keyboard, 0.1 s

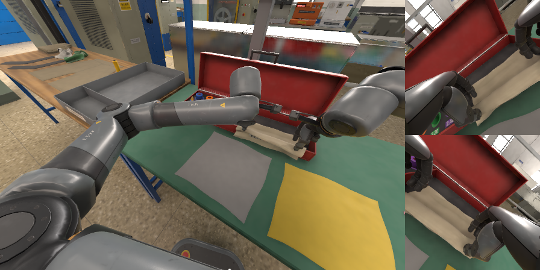R 329 351 306, -1 100 -1, 51 1 86, 28, tips 17 25 124, 26 69 125, 6 69 125, -13 40 67. L 173 349 401, 0 100 -1, -50 -1 -87, 27, tips 17 -25 123, 25 -68 124, 6 -68 124, -13 -40 67. Base. Head 14 46. Camera 418, 0 72 70, 100 0 0

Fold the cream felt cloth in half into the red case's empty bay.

R> f3 x1 L> f3
